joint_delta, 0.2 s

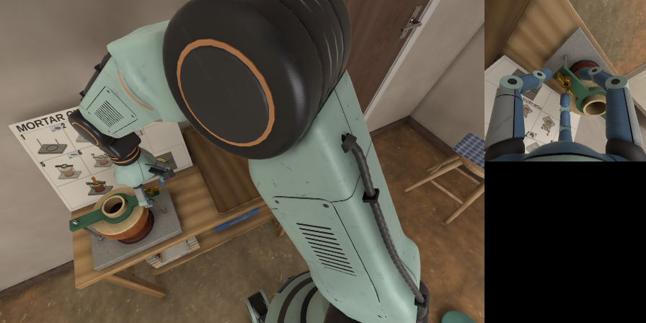R joints -37 25 99 -5 51 -70, 397 300 173, 0 0 -100, -34 94 0, 49, tips 0 -33 147, 28 16 147, -28 16 147. Torso joints 285. Base. Camera 39 183 706, 54 -22 -82, -38 -93 0

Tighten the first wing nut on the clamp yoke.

R500500498500503220501t500500500i500500500m500500500 B500500500
